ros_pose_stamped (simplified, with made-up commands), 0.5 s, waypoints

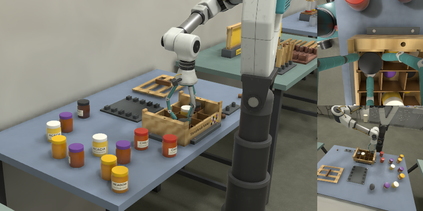R 297 -164 92, 1 -1 -100, 74 -67 1, 53, tips 0 -32 199, 28 17 199, -30 17 199. Base. Camera -217 1395 800, 34 -86 -37, -92 -38 3
pose: {position: {x: 0.2967, y: -0.1637, z: 0.0922}, orientation: {x: 0.915, y: 0.403, z: 0.000, w: 0.007}}
gripper: {position: 0.0533}
thumb: {thumb_x: 0.0000, thumb_y: -0.0317, thumb_z: 0.1989}
index: {index_x: 0.0281, index_y: 0.0175, index_z: 0.1992}
middle: {middle_x: -0.0297, middle_y: 0.0171, middle_z: 0.1994}
base: {forward: 0.0000, left: 0.0000, turn_left: 0.000}

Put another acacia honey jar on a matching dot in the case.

pose: {position: {x: 0.4115, y: -0.0413, z: 0.1084}, orientation: {x: 0.915, y: 0.404, z: -0.002, w: 0.003}}
gripper: {position: 0.0556}
thumb: {thumb_x: 0.0000, thumb_y: -0.0339, thumb_z: 0.1997}
index: {index_x: 0.0298, index_y: 0.0176, index_z: 0.1993}
middle: {middle_x: -0.0295, middle_y: 0.0171, middle_z: 0.1988}
base: {forward: 0.0000, left: -0.0002, turn_left: 0.000}
